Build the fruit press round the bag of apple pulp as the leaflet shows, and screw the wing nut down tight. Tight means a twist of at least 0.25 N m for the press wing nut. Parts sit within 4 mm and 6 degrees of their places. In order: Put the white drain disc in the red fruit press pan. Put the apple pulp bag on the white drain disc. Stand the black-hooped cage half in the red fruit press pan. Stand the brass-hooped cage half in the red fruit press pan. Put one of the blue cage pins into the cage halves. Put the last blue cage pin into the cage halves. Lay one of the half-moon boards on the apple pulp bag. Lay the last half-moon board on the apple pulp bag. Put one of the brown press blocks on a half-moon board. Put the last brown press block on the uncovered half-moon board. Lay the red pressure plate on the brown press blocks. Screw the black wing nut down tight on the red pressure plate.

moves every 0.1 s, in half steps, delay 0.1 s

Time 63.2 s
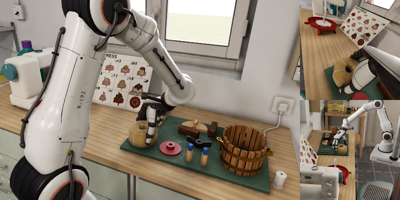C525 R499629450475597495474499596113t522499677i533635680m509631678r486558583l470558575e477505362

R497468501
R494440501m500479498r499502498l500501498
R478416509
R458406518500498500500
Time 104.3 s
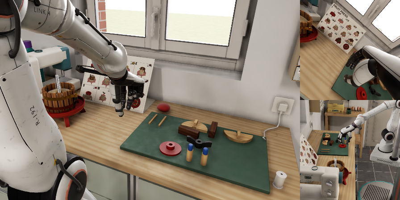C525 R483603447502600509526491596032t521540677i534593678m509594678r486557594l469555585e448499319

R600510457497500493500i500501500m500501500
R601512455497500493500
R601512455496500495500t500499500
R603512456496500495500
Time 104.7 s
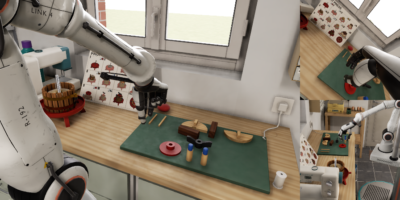C525 R505605437505600508525491596034t521539677i534594678m509594678r486557594l469555585e446498324

R603512456497500493500
R601510455497502493500
R599510456496502495500t500499500i499501500m500501500
R590510462496500495500
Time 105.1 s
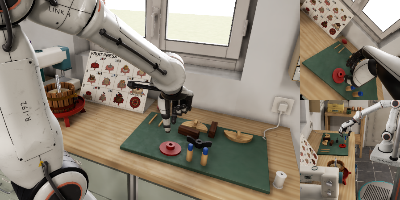C525 R527607427507600506525492596035t521538677i534594678m509595678r486557594l469555585e451497332

R578510466496500495500
R553506476
R533502485498500496500
R514500492
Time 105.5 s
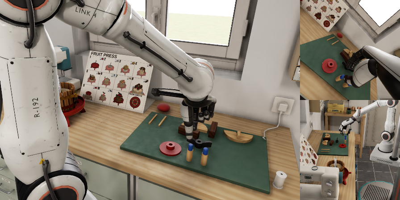C525 R542609421509600505525493597036t521538677i533595678m509595678r486557594l469555585e457497337

hold
hold
hold
R500500500
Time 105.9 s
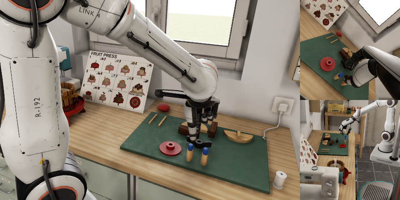C525 R543609421510599504525494597036t521538677i533595678m509595678r486557594l469555585e457497337

hold
Rt500499500i500503501m500499500
Rt500488502i499516503m499490495
Rt500470503i496532503m498473469
Rt501458500i494542499m499471447
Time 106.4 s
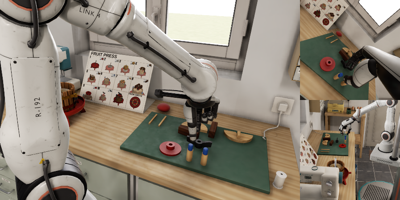C525 R543609421510599504525494597046t521530678i533607681m508587673r486557594l469555585e457497337

Rt502467497i493534495m501485445
Rt500477496i492518495m502495464
Rm501499485
Rm500499494
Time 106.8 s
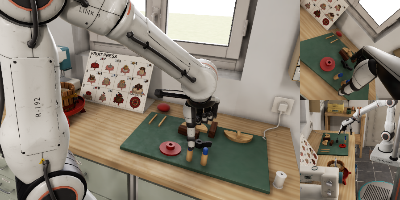C525 R543609421510599504525494597096t522488676i523646677m509563609r486557594l469555585e457497337

hold
hold
hold
R499504497t500505501i500499500
R499510497t500512502i500494502
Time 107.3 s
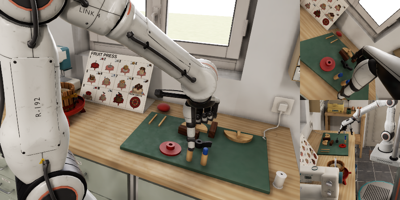C525 R543609421510599504525494597098t521486675i521647677m508562605r486557594l469555585e457497337

R499514497t500516501i500489501
R499512497t500513500i500490500
R498512499t500510499i500490499
R498512499t500511500i500490500
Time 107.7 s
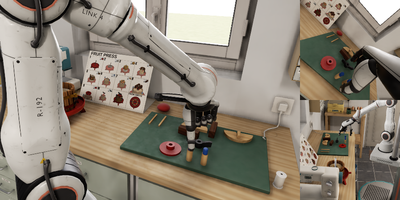C525 R543612420510599504525494597072t521504676i522632678m508562605r486557594l469555585e459497338

R499514497t500514500i500487500
R499512497t500513500i500487500
R498512496t500510500i500488500
R498512496t500509500i500488500
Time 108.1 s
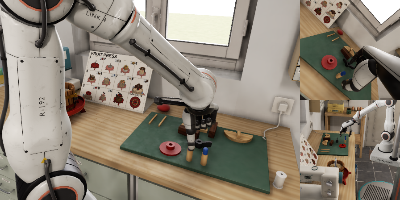C525 R543615420510599504525494597048t521520676i522616678m508562605r486557594l469555585e460497338

R499516497t500509500i500488500
R498520499t500509500i500488500
R498526499t500509500i500488500
R500528500t500502500i499495500
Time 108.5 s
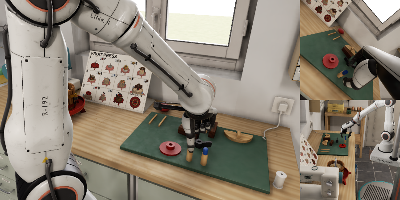C525 R543620420510599504525494597029t521531677i522600678m508562605r486557594l469555585e462498340

R501520498t500503500i499495500
R499510497t500503500i499494500
R498500499t500504500i500494500
R498496499t500504500i500493500
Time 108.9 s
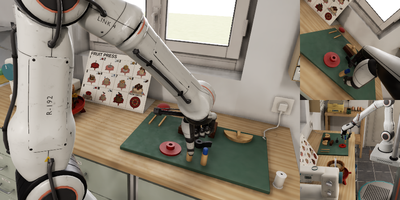C525 R543623420510599504525494597022t521535677i521594678m509562605r486557594l469555585e464498341

Rt500504500i500493500
R500500500t500504500i500493500
R500500500t500504500i501493500
Rt500505500i501493500
